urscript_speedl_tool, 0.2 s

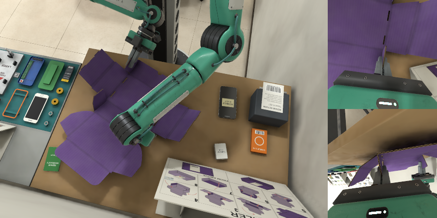R -151 817 531, -49 52 -70, 82 0 -57, 2. L -80 826 244, 16 96 22, 82 -1 -58, 2. Base. Camera 876, -1 93 38, 100 2 0

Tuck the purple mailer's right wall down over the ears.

speedl(in_tool([-0.041, -0.017, 0.052, 0.01, 0.72, 0.04]), a=5) # right
rq_move(254) # right
speedl(in_tool([0.015, -0.013, -0.017, 0.00, -0.66, -0.01]), a=5) # left
rq_move(255) # left
set_base([0.000, 0.000, 0.00])
